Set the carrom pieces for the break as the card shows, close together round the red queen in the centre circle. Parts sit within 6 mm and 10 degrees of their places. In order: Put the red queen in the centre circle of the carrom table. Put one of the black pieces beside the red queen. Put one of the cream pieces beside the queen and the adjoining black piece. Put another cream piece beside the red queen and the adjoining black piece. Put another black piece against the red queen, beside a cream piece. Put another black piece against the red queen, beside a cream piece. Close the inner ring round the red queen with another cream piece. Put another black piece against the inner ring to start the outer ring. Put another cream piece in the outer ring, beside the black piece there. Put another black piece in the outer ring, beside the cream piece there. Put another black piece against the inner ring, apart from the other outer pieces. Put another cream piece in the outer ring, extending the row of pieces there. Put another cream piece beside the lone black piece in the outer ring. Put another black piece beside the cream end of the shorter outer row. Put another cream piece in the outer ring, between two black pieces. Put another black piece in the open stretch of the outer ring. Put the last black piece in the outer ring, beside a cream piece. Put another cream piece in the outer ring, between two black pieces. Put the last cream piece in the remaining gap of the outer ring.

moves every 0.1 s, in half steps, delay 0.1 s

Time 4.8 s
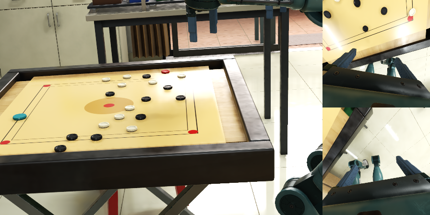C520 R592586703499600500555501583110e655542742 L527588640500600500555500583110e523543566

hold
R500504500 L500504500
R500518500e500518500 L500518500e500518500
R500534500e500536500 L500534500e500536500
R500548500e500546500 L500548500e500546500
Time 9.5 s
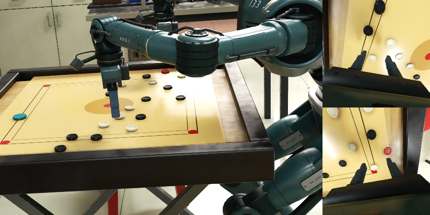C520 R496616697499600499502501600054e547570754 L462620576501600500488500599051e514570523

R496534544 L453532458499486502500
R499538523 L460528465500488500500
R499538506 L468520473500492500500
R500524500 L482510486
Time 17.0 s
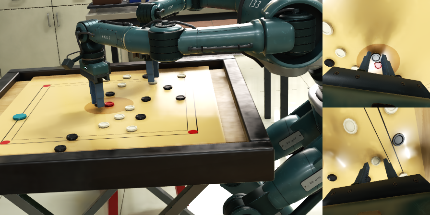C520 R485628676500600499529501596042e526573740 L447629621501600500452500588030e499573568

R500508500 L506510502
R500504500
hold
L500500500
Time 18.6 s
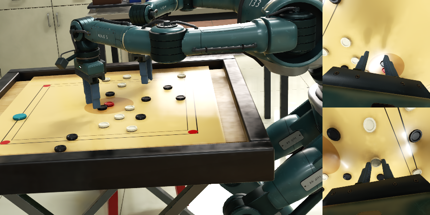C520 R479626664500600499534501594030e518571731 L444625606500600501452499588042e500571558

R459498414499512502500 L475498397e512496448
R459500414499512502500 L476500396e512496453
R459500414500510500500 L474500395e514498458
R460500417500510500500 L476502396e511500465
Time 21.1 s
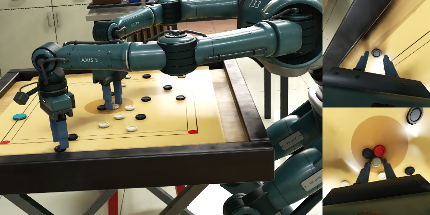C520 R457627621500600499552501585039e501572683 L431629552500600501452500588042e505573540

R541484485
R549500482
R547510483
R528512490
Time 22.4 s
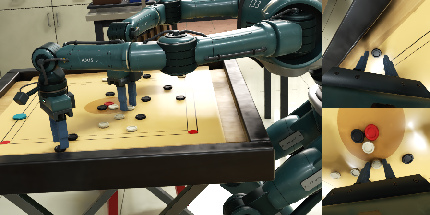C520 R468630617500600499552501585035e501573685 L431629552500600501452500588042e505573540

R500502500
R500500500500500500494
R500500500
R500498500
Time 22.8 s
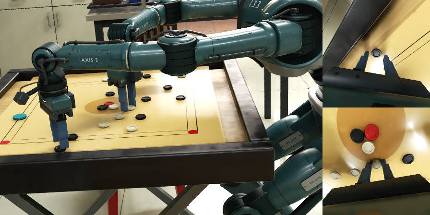C520 R467630617500600499552501585030e501574685 L431629552500600501452500588042e505573540

R500486500
R497472501
R481476509
R461488520
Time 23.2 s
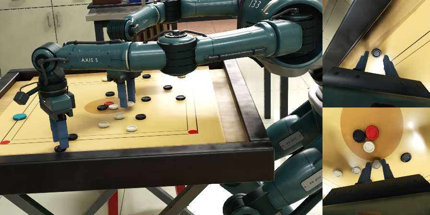C520 R467626617500600499552501585030e501572685 L431629552500600501452500588042e505573540

R443496530
R430498535
R425500537
R427502538
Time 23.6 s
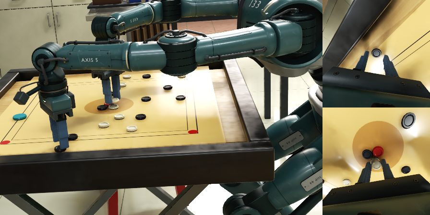C520 R454625624500600499552501585030e501571684 L431629552500600501452500588042e505573540

R437506534
R450510524
R473508512
R489504504
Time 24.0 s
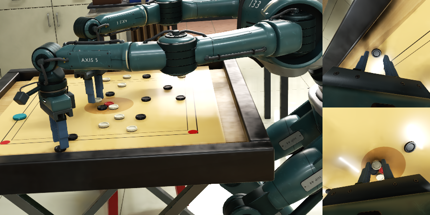C520 R442627630500600499552501585030e501572677 L431629552500600501452500588042e505573540

hold
R500500500
R503502499 L500502500
R505508498 L500510500
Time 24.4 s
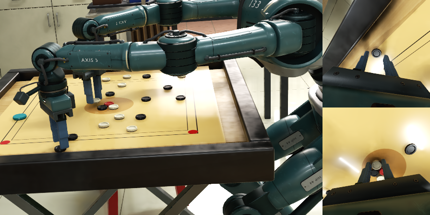C520 R441627630500600499552501585030e501573676 L431629552500600501452500588042e505573540

R509516495 L498516499500500500493
R509516495 L498516499
R506510496 L500510500
hold
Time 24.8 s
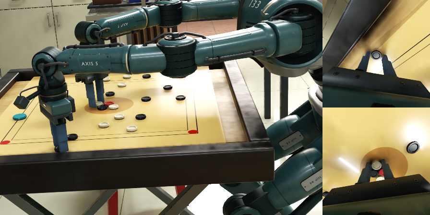C520 R443630629500600499552501585030e501574678 L431632552500600501452500588035e505574540

hold
R500500500500500500507 L500500500500500500494
hold
hold
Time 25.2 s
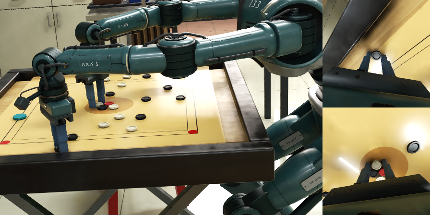C520 R443630629499600499552501585037e501574678 L431632552500600501452499588030e505575540

hold
R500498500 L500498500
R499486502 L500486500
R500472504500502500505 L503474503
R510470522500506500500 L511476524
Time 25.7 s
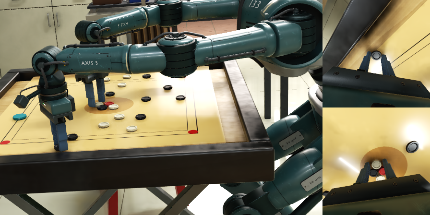C520 R443628629500600499552501585037e501573678 L431630552500600501452499588030e505574540

R522476544500510500500 L522486551
R533482569500514500500 L532494577e504494486
R541486581500518500500 L538498593e501494494
R546492585500520500500 L541500601e498496506
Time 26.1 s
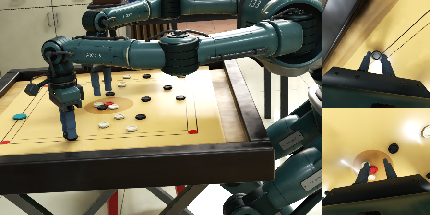C520 R448623640499600499559501580042e502570691 L436627565500600501452500588030e506573537

R546498585501520498500 L543502602e494500515
R547500588499518497500 L543500602e489502521
R547502588499518497500 L543500602e489500530
R547502588500520500500 L542500603
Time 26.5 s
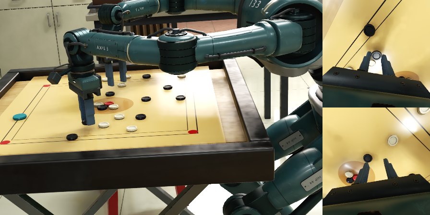C520 R458622659499600499570502571042e507570713 L445627586500600500452500588030e505572539

R547502588500520500500 L543500602
R545502587501520498500 L543500602
R545502587501520498500 L541500601
R546508585501520498500 L541500601e485498559
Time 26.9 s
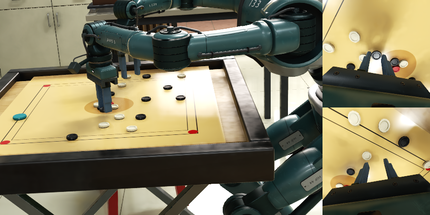C520 R468623677498600499580502560042e518570732 L454627608500600501452500588030e502573548

R546516585501518498500 L542500599e487494564
R539520571501516498500 L535504585
R528520556500512500500 L527510564500500500500
R515512531500506500500 L514508534
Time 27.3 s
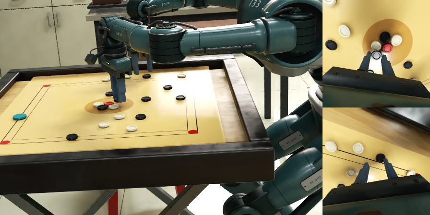C520 R476626694499600499587502549042e532572745 L463628628500600500452500588030e500572561

L504502511
L500500500
R500500500
R500502500 L498502499
R500510500 L494510498
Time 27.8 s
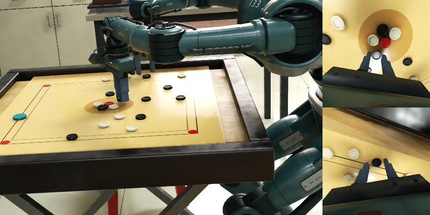C520 R478627697499600499588502548042e535572747 L464629631500600500452500588030e499573564

R500516500500500500493 L492516494
R500516500 L492516494
R500510500 L493510495
L496504498
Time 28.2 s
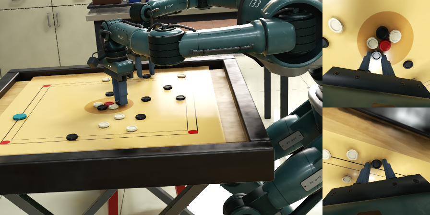C520 R478630697499600499588501548035e535573747 L462631630500600501452500588030e499575564

hold
L500500500
R500500500500500500494 L500500500500500500507
hold
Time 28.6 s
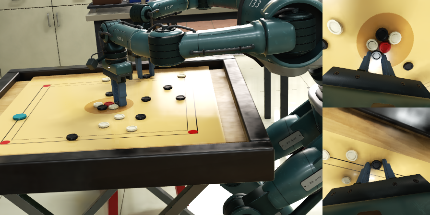C520 R478630697499600499588501548035e535573747 L462632630500600500452500588030e499575564

hold
hold
R500498500 L500498500
R500484500 L502486501
R497472497500502500500 L503472497500500500505
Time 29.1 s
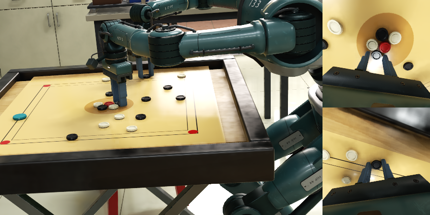C520 R478630697499600499588501548030e535573747 L462631630501600500452500588037e499575564

R488476477500506500500 L506472481500498500500
R478488456500512500500 L508480462500494500500
R466496433500516500500 L513482440500490500500
R458498421500520500500 L517482427500490500500
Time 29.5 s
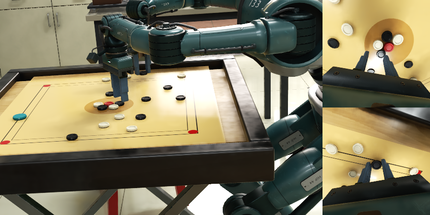C520 R474626690499600499591501542030e531572744 L463626624500600500450500586042e500573560

R455500413500522500500 L516490422500488500500e518488423
R455502413500524500500 L516498422501488498500e521492426
R455502413500522500500e441492424 L518500423499490497500e527496427
R455500413499522502500 L517500420498490499500
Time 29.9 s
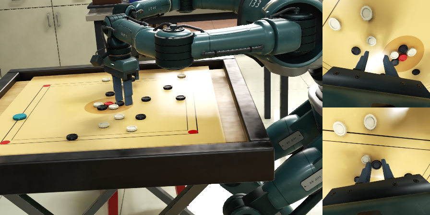C520 R465626672500600500596501527030e517572730 L467624607500600501443499582042e503571543

R455498413499522502500 L517500420500488500500
R455500413499522502500 L516502422500488500500
R455500413499522502500 L516510422498488499500
R456500416499522502500 L517518425498490499500
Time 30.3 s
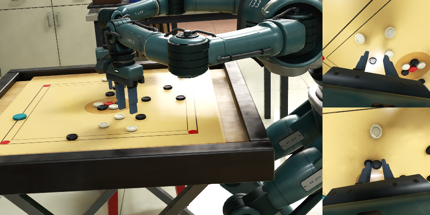C520 R455625653499600499599501510030e507571712 L471624590500600501436499577042e510571528

R462506427500520500500 L515522435501492498500
R470510443500514500500 L512518448501492498500
R484508471499508502500 L506510472
hold
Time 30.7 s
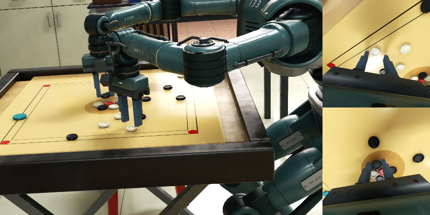C520 R448627638500600499600500498030e502572694 L474628578501600501431500572042e518574518

hold
hold
R500510496 L500510500
R500518491 L500518500500500500493
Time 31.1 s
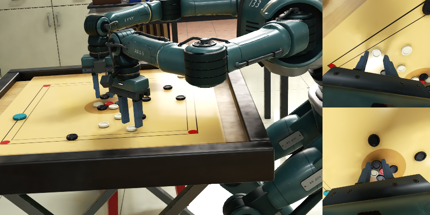C520 R448627638499600499600501497030e502573693 L474629577501600501431500573042e519574517

R498516488 L500518500
R500508491 L500508500
L500504500
hold
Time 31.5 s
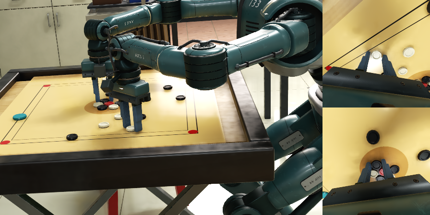C520 R448630636499600499600501497030e502574691 L474632577501600501431500573035e519575517

hold
R500500500500500500507 L500500500499500502494
Le501490498
L500498500500500500500
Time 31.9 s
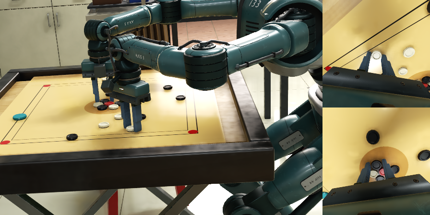C520 R448630636499600499600501497037e502574691 L474632577500600500431500573030e519575517

hold
R500496500 L500498500
R499486502 L500486500
R499474506500500500505 L498474504
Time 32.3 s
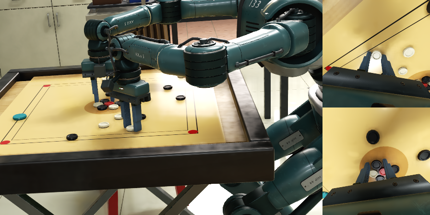C520 R448629636499600499600501497037e502574691 L474631577500600500431500573030e519574517

R498472525 L494476524500498500500
R496478544 L490488548500494500500
R495484567 L485496574500492500500
R494484580 L482498588500490500500
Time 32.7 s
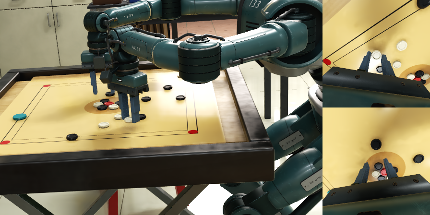C520 R448624643499600499600501497042e502571695 L472627584500600500429500571030e516572521

R493490586 L479500593500488500500
R492496588 L478500595500488500500
R492500588 L481500594500488500500e464496583
R495500587 L481500594500488500500e467494586
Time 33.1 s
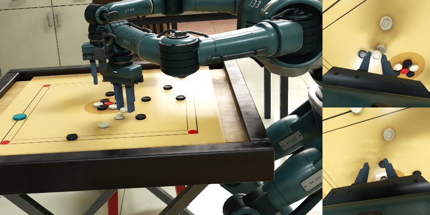C520 R446622662499600499600501497042e505570708 L468627604501600500423501564030e506573537

R495502587 L479500593501490503500e473496588
R492502588 L478500595501490503500e480500592
R492508588 L478498595500490500500e486500597
R494518585 L480500592500488500500e493500597
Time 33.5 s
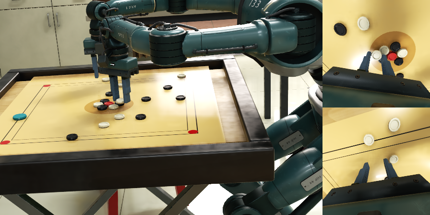C520 R444622680499600499600501497042e510571718 L463627625501600500418500558030e500572556

R494522574 L483506580502490501500e498502584
R496518555 L487510560501494503500
R498512530 L493508532
R500504511 L497504512500498500500
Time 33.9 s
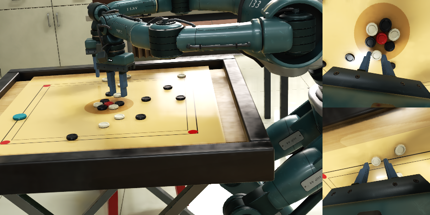C520 R443627695499600499600501497042e513572725 L460629640501600500415500553030e499573575

hold
L500500500
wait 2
L498508495
L495516491
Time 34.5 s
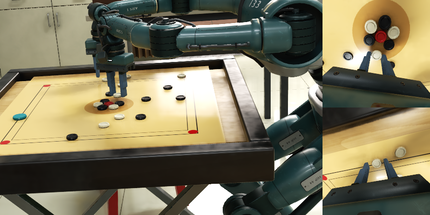C520 R443627695499600499600501497042e514573725 L460629641501600500415501552030e500573577

L493516491
L494510493499500502507
hold
L501502498
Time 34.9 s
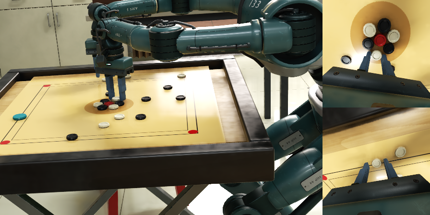C520 R443627695499600499600501497042e514573725 L459632639500600500415500552030e500574576

hold
L503500503
L514500517
L528500530
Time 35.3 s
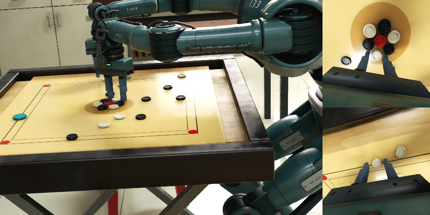C520 R443627695499600499600501497042e514573725 L459632639500600500415500552037e500575576

L539500517
L541500496
L521500483
L500500480
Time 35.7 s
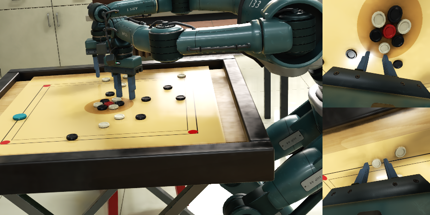C520 R443627695499600499600501497042e514573725 L466632642500600500415500552037e499575574

L492500483501500498500
L495498491
L498486499
L503474503500502500505
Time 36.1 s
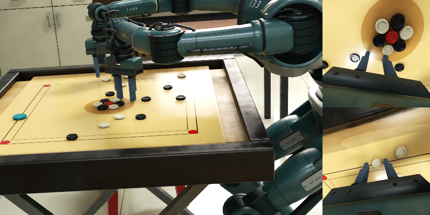C520 R443627695499600499600501497042e513573725 L466632639500600500415500552037e499575571

L519472502500508500500e498480490
L535482495500516500500e499486478
L549494488500524500500e499494467
L558504488500528500500e502502466
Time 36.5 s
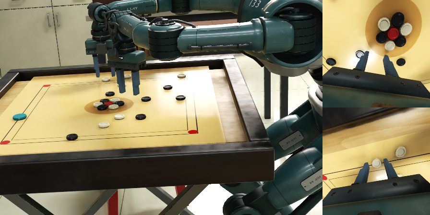C520 R443627695499600499600501497042e514572725 L470627638500600500418500557042e499572569

L553510488500526500500e499504471
L543512490500520500500
L524506495500512500500
hold
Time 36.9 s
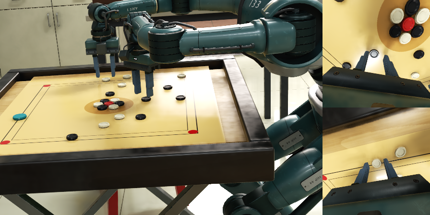C520 R443627695499600499600501497042e514573725 L481628636500600501430499571042e499573563

L500500500499500497500
hold
hold
L500510500
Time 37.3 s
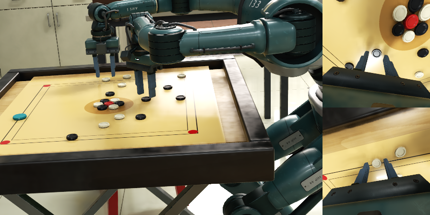C520 R443627695499600499600501497042e514573725 L482628636501600500431500573042e499573563

L499520502500500500493
L499518502
L500510500
hold
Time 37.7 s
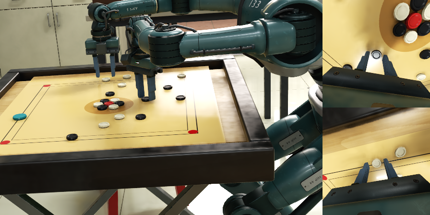C520 R443627695499600499600501497042e514573725 L482631636501600500431500573035e499574563

hold
L500500500500500500494
hold
L500498500
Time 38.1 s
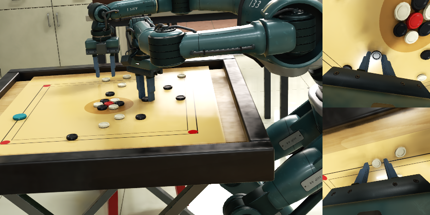C520 R443627695499600499600501497042e514573725 L482632636501600500431500573030e499575563

L500486500
L497472501500502500500
L487476501500508500500
L471488502500516500500
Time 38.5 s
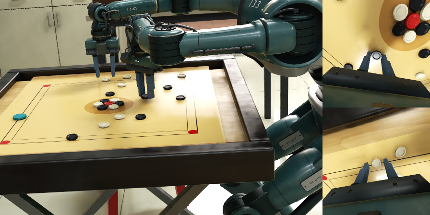C520 R443627695499600499600501497042e514573725 L481629636501600500431500573030e499573563

L456496505500524500500
L447498506500528500500
L452504505500526500500
L463510504500520500500
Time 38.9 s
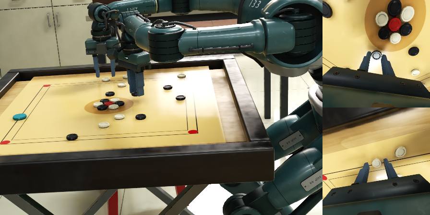C520 R443627695499600499600501497042e514573725 L473627637501600500444500583030e499573567

L480508502501512503500
hold
hold
hold
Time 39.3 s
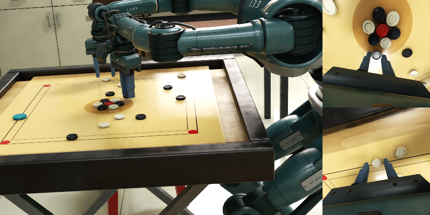C520 R443627695499600499600501497042e514573725 L468629637500600501452500588030e499574569

R501510498 L494510498
R501518498500500500493 L491518496
R501518498 L491518496
R498508499 L493510497
